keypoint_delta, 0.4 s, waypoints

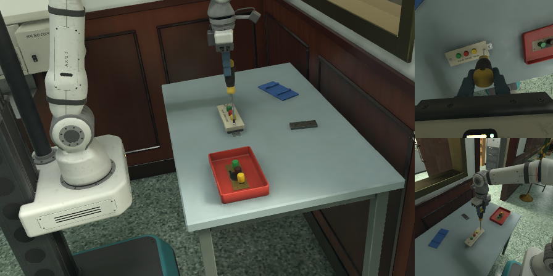R 4 447 1115, -1 100 1, -4 1 -100, 31. Base. Camera 1414, -6 51 86, 99 12 0

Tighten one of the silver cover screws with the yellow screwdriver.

R498503502517501487492500511
